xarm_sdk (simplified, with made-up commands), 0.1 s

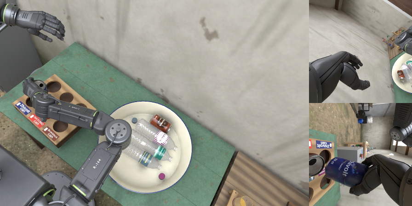R 385 245 241, 65 36 -67, -36 92 15, 58, tips 12 3 104, 17 74 105, 3 72 105, -11 69 102, -23 69 92. L 471 153 538, 43 -44 -79, -26 77 -58, 45, tips 12 -11 104, 18 -68 105, 3 -68 105, -10 -69 102, -23 -70 91. Base. Camera 141 -340 1119, 50 14 -86, 54 -82 18
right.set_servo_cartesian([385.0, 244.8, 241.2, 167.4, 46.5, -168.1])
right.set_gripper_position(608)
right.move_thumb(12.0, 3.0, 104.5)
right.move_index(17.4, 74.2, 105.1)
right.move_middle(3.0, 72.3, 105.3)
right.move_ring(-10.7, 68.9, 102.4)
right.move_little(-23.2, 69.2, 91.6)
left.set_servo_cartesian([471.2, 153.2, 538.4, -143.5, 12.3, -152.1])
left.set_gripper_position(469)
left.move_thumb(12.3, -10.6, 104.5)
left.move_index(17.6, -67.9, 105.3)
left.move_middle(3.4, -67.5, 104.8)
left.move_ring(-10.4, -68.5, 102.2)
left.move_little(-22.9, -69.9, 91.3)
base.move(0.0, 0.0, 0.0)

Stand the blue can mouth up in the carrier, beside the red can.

right.set_servo_cartesian([369.4, 312.9, 229.6, 176.6, 54.1, -156.0])
right.set_gripper_position(449)
right.move_thumb(12.6, 15.5, 104.4)
right.move_index(17.8, 65.8, 105.1)
right.move_middle(3.1, 68.6, 105.0)
right.move_ring(-10.5, 67.0, 102.3)
right.move_little(-23.1, 69.1, 91.6)
left.set_gripper_position(467)
left.move_thumb(12.2, -10.6, 104.8)
left.move_index(17.6, -68.4, 105.2)
left.move_middle(3.4, -67.7, 104.8)
left.move_ring(-10.5, -68.3, 102.2)
left.move_little(-22.9, -70.0, 91.3)
base.move(-0.1, -0.1, 0.0)
